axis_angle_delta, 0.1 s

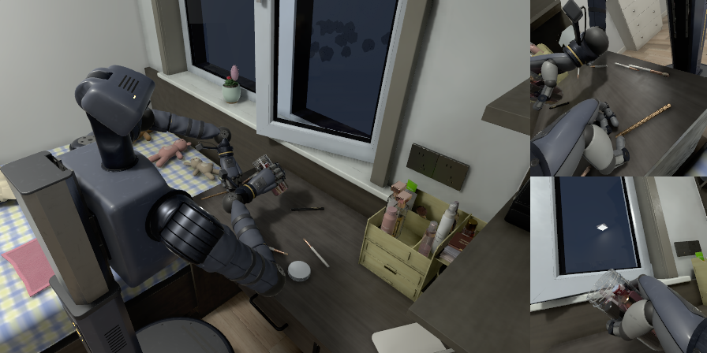R 602 30 128, 85 38 -35, 52 -57 64, 36, tips 15 21 125, 20 81 127, 4 63 125, -12 79 122, -28 83 109. L 509 183 9, -10 3 -99, 35 94 -1, 9, tips 18 -30 107, 18 -64 108, 6 -43 74, -10 -40 66, -22 -39 60. Base. Camera -226 -704 880, 60 55 -57, 68 -74 0

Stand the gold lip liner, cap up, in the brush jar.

right position: 0.0 0.0 0.1; gripper: 2.1; thumb: -0.1 3.2 -0.8; index: 0.1 -1.0 0.0; middle: 0.0 -1.0 -0.4; ring: 0.0 -0.7 -0.1; little: 0.0 -0.8 0.1
left position: 0.0 0.0 -1.3; rotation: 0.25 -0.97 -0.02 0.2; gripper: 0.9; thumb: 0.0 0.0 0.0; index: 0.0 0.0 0.0; middle: 0.0 0.0 0.0; ring: 0.0 0.0 0.0; little: 0.0 0.0 0.0
base: 0.0 0.0 0.0
